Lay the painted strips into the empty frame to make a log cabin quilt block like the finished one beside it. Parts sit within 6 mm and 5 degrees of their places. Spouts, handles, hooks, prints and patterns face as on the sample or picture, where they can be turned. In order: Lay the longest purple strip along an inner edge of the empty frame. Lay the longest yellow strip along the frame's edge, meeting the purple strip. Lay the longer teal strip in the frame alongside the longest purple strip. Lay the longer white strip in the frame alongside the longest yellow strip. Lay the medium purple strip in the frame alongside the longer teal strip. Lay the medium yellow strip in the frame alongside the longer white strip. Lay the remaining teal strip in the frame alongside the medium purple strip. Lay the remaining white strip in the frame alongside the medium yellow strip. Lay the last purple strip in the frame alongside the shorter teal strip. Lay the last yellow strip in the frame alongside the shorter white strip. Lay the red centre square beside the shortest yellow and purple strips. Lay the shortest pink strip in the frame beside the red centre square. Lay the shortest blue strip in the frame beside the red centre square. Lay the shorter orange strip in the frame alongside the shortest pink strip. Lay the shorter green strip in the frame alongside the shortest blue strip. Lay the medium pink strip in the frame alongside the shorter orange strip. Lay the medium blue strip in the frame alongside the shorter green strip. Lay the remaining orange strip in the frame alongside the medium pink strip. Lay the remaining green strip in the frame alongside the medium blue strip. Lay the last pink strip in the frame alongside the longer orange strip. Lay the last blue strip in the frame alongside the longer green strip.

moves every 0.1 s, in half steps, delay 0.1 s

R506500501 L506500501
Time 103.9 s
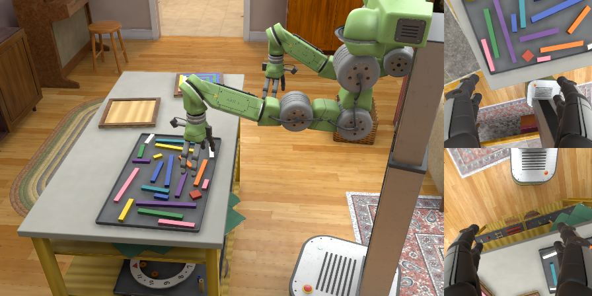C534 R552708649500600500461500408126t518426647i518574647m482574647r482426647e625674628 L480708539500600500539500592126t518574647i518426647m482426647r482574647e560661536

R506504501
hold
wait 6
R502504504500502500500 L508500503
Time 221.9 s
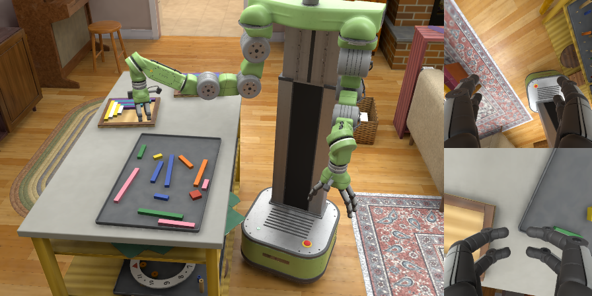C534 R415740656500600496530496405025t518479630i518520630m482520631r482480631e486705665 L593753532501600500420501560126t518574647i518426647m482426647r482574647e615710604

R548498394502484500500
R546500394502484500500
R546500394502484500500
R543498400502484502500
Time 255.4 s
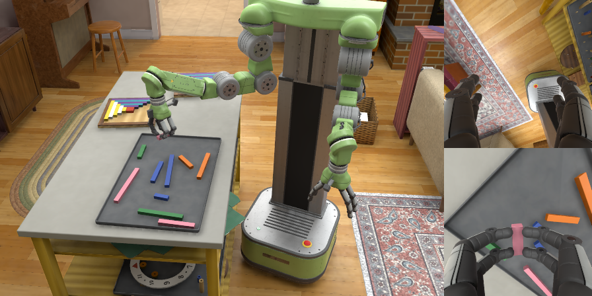C534 R436740626505600494567492426013t518485630i518514630m482514630r482486630e502700657 L593753532500600500420500560126t518574647i518426647m482426647r482574647e615711604

R422498610504532504500i500493496
R423498612502532504500
R423498612502532504500e446482535
R424498610504532502500m500493497e442476535
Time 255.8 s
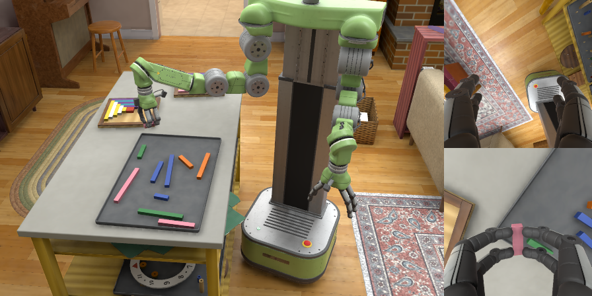C534 R420740649503600495549495413012t518485630i518514630m482514630r482486630e491699663 L593753532500600500420500560126t518574647i518426647m482426647r482574647e615711604

R424498610504532504500e440478537
R427500611504532504500
R427498611504532504500
R428498609504532504500
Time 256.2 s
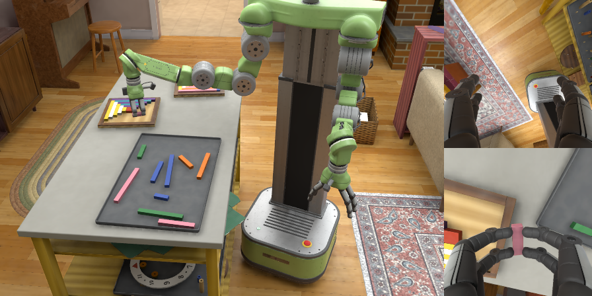C534 R404740672501600497528497404012t518485630i518514630m482514630r482485630e478694672 L593753532500600500420500560126t518574647i518426647m482426647r482574647e615710604

R434496603502528504500
R440496592502526504500
R456496570502520504500
R471496548502514502500
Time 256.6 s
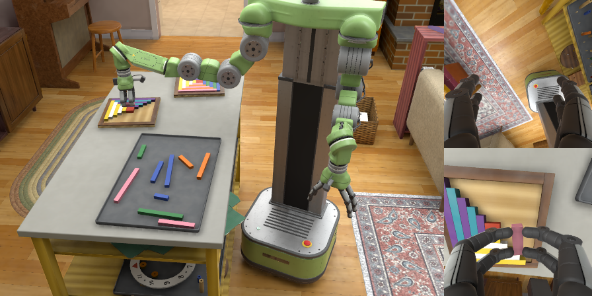C534 R390740693501600499507499400012t518485630i518514630m482514630r482485630e465688682 L593753533500600500420501560126t518574647i518426647m482426647r482574647e615710604

R487498524
hold
hold
R502496500500500502500
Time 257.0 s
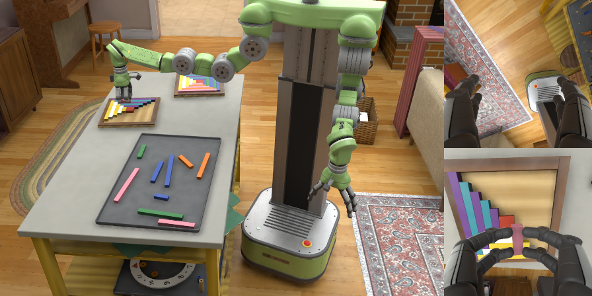C534 R386740700501600499501499400012t518485630i518514630m482514630r482485630e461685685 L593753532500600500420501560126t518574647i518426647m482426647r482574647e615710604

hold
hold
hold
R504496500
hold
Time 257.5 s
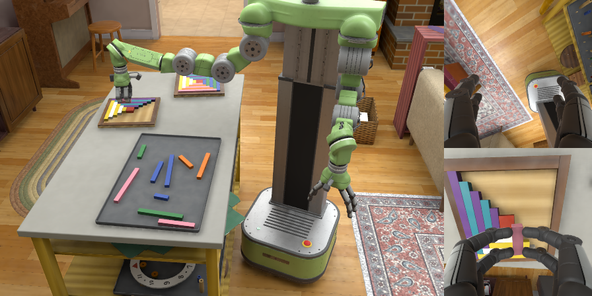C534 R386740700500600500501500400012t518485630i518514630m482514630r482485630e461685685 L593753532500600500420501560126t518574647i518426647m482426647r482574647e615710604

hold
hold
R506518497494502501500
R507538495488504499500
R510548497486504500500
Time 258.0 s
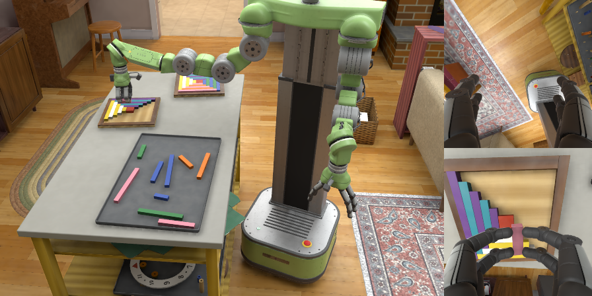C534 R386741699500600498501498400012t518485630i518514630m482514630r482486630e461686685 L593753532500600500420501560126t518574647i518426647m482426647r482574647e615710604

R508542499486502502500
R508538499488502501500
R504528500
R502518502
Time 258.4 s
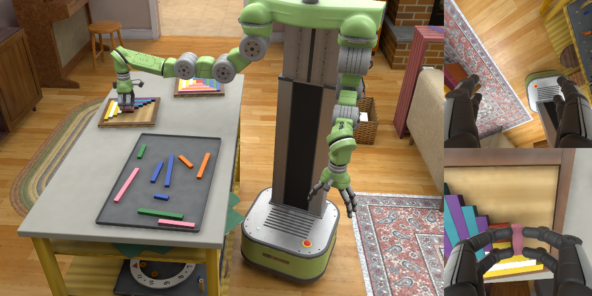C534 R387751698500599489498489401012t518485630i518514630m482514630r482485630e462692687 L593753532500600500420501560126t518574647i518426647m482426647r482574647e615710604

R500510504
R499506506
R497500506
hold
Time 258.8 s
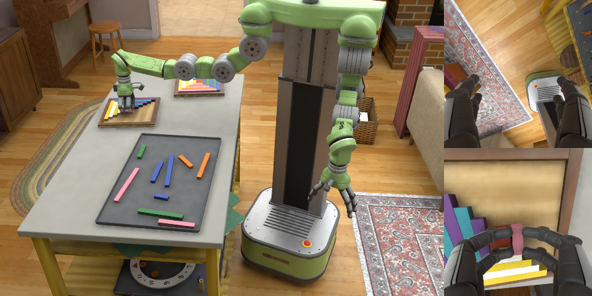C534 R387754699500599488498488401012t518485630i518514630m482514630r482485630e462693688 L593753532500600500420501560126t518574647i518426647m482426647r482574647e615710604

hold
R502498502
hold
hold
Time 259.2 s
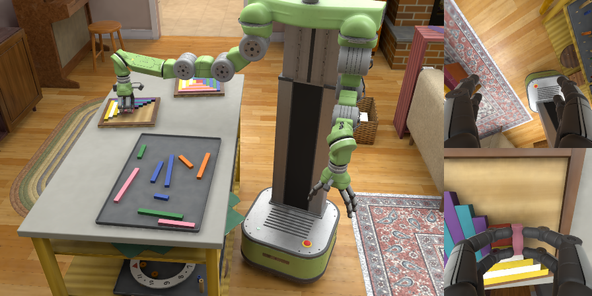C534 R386754699500599488498488401012t518485630i518514630m482514630r482486630e462692688 L593753532500600500420501560126t518574647i518426647m482426647r482574647e615710604

Rt500502499i500495497m500495498r500506497
Rt500501500i500498499m500498499r500502499
Rt500499500i500501500m500501500r500499500
R502496500t500498500
R502484500t500497500i500503500m500503500r500497500
R504472500t500496500i500505500m500505500r500495500
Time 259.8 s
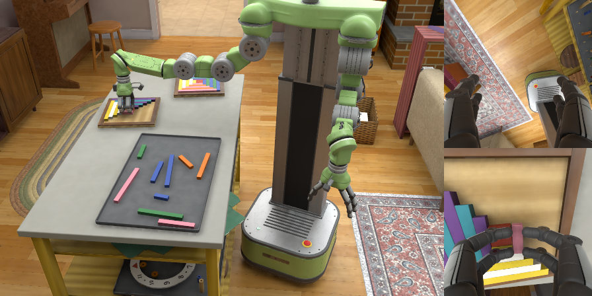C534 R386754699500599488498488401014t518485630i518514630m482514630r482485630e461692688 L593753532500600500420501560126t518574647i518426647m482426647r482574647e615710604

R507460491m500505500
R512456478t500497501i500504501
R519454455500502500500
R528458432502504500500
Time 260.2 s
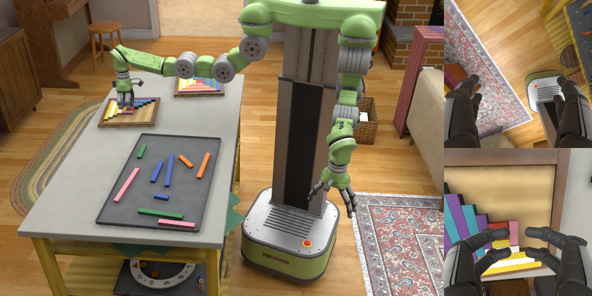C534 R387747697499599488498488401022t518481630i518519630m482519630r482481630e462690687 L593753532500600500420501560126t518574647i518426647m482426647r482574647e615710604

R537468405502504500500
R545476388502506498500
R548488379502506498500
R548494379502506498500
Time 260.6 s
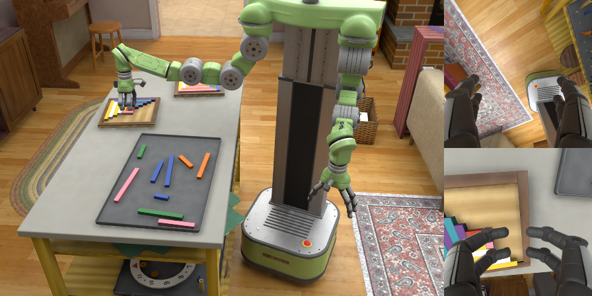C534 R394740679499599490495490401025t518479631i518520630m482520630r482480630e469695677 L593753532500600500420501560126t518574647i518426647m482426647r482574647e615710604

R548500379502506498500
R548500379502506498500
R548498379502506498500
R546498380502506498500
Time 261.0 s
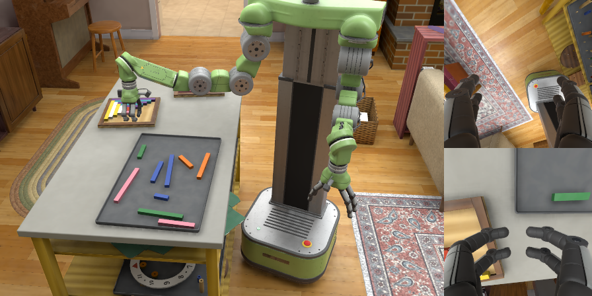C534 R403740654499600492490492401025t518479631i518520630m482520630r482480630e477700665 L593753532500600500420501560126t518574647i518426647m482426647r482574647e615710604

R546498382502506500500e524504449
R548500381502506500500
R548498381500506500500
R548498381500506498500
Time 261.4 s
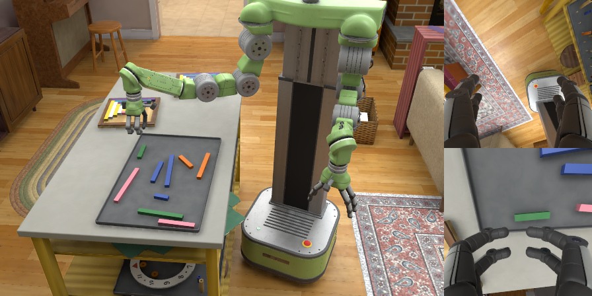C534 R412740629498600494486494401025t518479631i518520630m482520630r482480630e483702655 L593753532501600500420501560126t518574647i518426647m482426647r482574647e615710604

R546496382502506498500
R548498381502506500500
R548498381502506500500
R549498383502506500500
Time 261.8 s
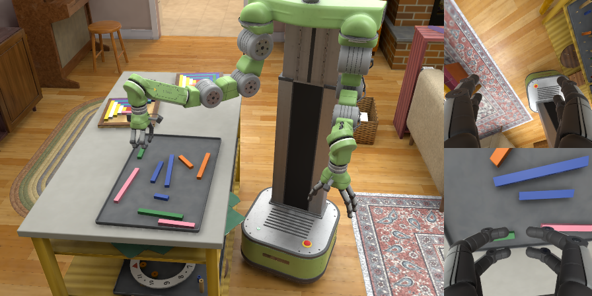C534 R422740604499600496481496402025t518479631i518520630m482520630r482480630e486703643 L593753532500600500420501560126t518574647i518426647m482426647r482574647e615710604

R549496383500506500500
R549498383500506500500
R548496381500508500500
R549496383502506500500
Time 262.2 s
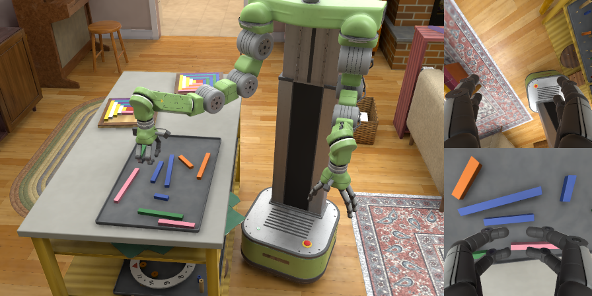C534 R432740579499600498476498403025t518479631i518520630m482520630r482480630e487701629 L593753532500600500420501560126t518574647i518426647m482426647r482574647e615710604

R546496392500506500500
R541498405500504500500
R532498428500504500500
R520496451
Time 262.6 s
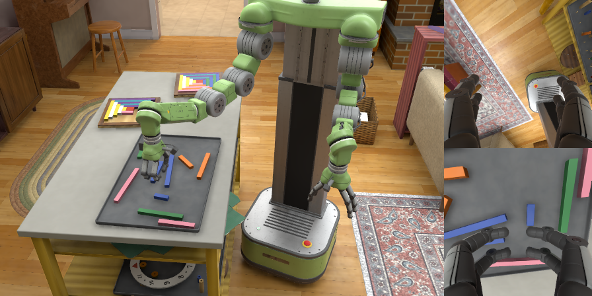C534 R441740556500600500472500404025t518479631i518520630m482520630r482480630e488696615 L593753532500600500420501560126t518574647i518426647m482426647r482574647e615710604

R510498479498502500500
R504498496
hold
hold
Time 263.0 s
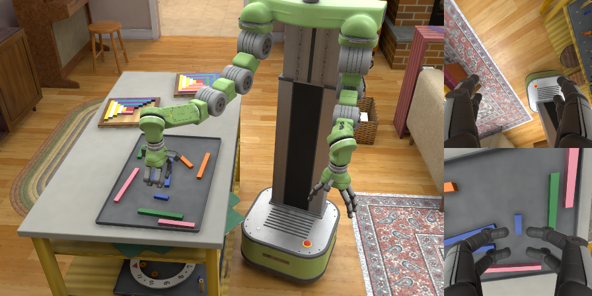C534 R444740549500600500471500404025t518479631i518520630m482520630r482480630e489693610 L593753532500600500420500560126t518574647i518426647m482426647r482574647e615710604

hold
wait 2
R500500504
hold
hold
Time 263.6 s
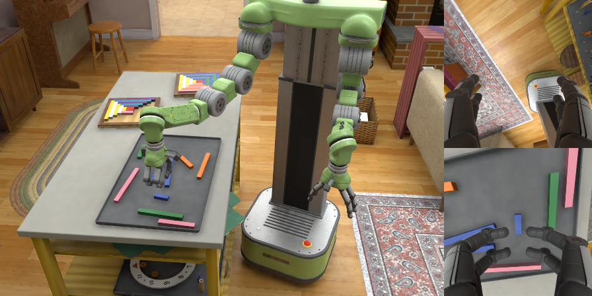C534 R443740550500600500471500404025t518479631i518520630m482520630r482480630e489693610 L593753532500600500420500560126t518574647i518426647m482426647r482574647e615710604

hold
R502520502e500518498
R502544502
R502558502
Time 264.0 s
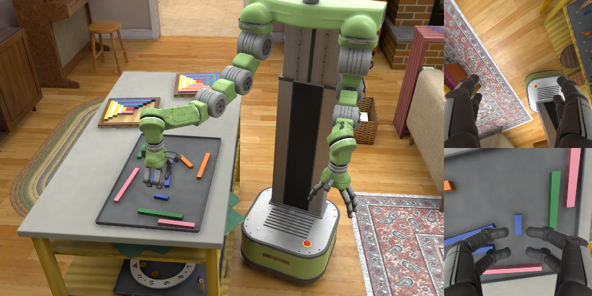C534 R444743550500600500471500404025t518479631i518520630m482520630r482480630e489695610 L593753532500600500420500560126t518574647i518426647m482426647r482574647e615710604

R500554500
R502552502
R502542502
R502528502498498500500
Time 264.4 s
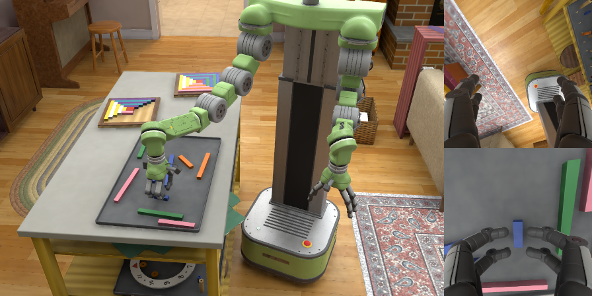C534 R443754549500600500471500404025t518479631i518520630m482520630r482480630e489700611 L593753532500600500420501560126t518574647i518426647m482426647r482574647e615711604

R502520502
hold
hold
hold
